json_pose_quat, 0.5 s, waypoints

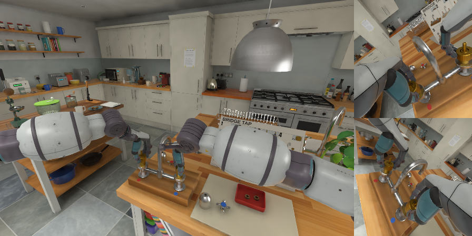R 680 244 158, 0 0 -100, 85 53 0, 32, tips 22 32 153, 30 83 154, 6 85 154. L 685 440 157, 0 0 -100, -100 7 0, 32, tips 21 -31 153, 30 -84 154, 6 -84 155. Base. Head 23 22. Camera 167 36 617, 85 36 -38, 39 -92 0
{"right": {"position": [0.680, 0.244, 0.158], "rotation": [0.001, -0.486, -0.874, -0.001], "gripper": 0.032, "thumb": [0.022, 0.032, 0.153], "index": [0.030, 0.083, 0.154], "middle": [0.006, 0.085, 0.154]}, "left": {"position": [0.685, 0.440, 0.157], "rotation": [0.001, -0.681, 0.733, -0.002], "gripper": 0.032, "thumb": [0.021, -0.031, 0.153], "index": [0.030, -0.084, 0.154], "middle": [0.006, -0.084, 0.155]}, "base": [0.000, 0.000, 0.000], "head": [0.402, 0.386]}

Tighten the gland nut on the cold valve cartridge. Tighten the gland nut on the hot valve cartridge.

{"right": {"position": [0.681, 0.244, 0.144], "rotation": [-0.001, -0.574, -0.819, -0.001], "gripper": 0.017, "thumb": [0.023, 0.054, 0.147], "index": [0.030, 0.068, 0.150], "middle": [0.006, 0.076, 0.152]}, "left": {"position": [0.684, 0.440, 0.143], "rotation": [0.002, -0.602, 0.798, -0.002], "gripper": 0.017, "thumb": [0.023, -0.055, 0.146], "index": [0.030, -0.069, 0.150], "middle": [0.006, -0.074, 0.151]}, "head": [0.400, 0.386]}
